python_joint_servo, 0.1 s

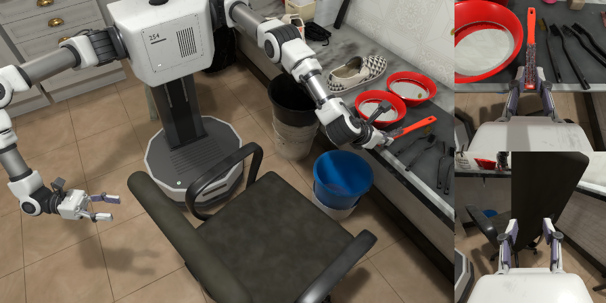R joints 121 52 90 64 -70 18, 578 -388 832, 54 84 -8, 84 -52 15, 48. L joints 101 0 34 -58 -75 -70, 758 422 842, 5 82 -57, 100 -3 3, 19. Torso joints 511. Camera 1134 -235 1576, -60 23 -77, 44 89 -8
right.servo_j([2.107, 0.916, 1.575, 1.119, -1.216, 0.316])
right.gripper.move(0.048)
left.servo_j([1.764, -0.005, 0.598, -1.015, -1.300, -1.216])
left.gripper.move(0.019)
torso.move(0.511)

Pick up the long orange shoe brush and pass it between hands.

right.servo_j([2.106, 0.915, 1.575, 1.120, -1.216, 0.314])
left.servo_j([1.764, -0.007, 0.591, -1.013, -1.306, -1.221])
left.gripper.move(0.000)
